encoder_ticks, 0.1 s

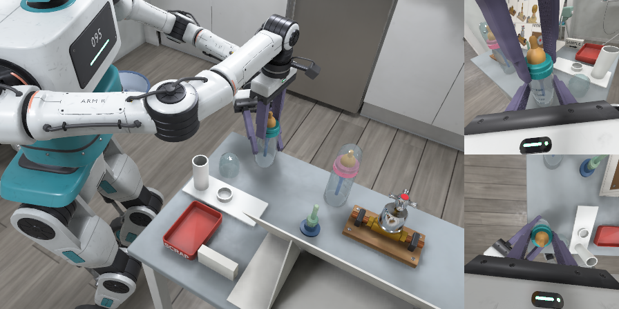R joints 90 -6 -83 54 -94 96 89, 519 63 127, -1 0 -100, -48 -88 0, 55. L joints 36 43 -47 97 -82 43 -51, 524 52 63, 31 -84 -44, -94 -35 1, 57. Torso joints 351. Base. Camera 513 -672 773, -8 69 -72, 99 14 2
3073,1974,1102,2663,982,3138,3060,55,2455,2539,1508,3152,1117,2532,1473,57,351,0,0,2048

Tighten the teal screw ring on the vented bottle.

3074,1974,1100,2662,979,3140,3071,72,2450,2546,1505,3163,1101,2516,1493,52,351,0,0,2048
